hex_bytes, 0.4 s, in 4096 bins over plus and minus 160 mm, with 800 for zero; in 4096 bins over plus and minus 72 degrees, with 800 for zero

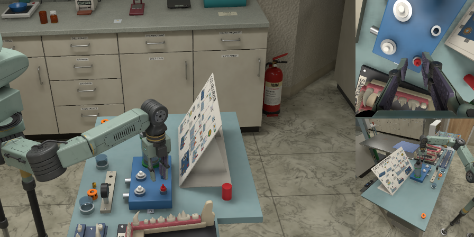R -97 979 1304, 0 100 0, 88 0 48, 28. Base. Camera 1090, -2 50 86, 100 3 0

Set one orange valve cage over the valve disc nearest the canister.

CE261E68D7FC7FD800B48800800800
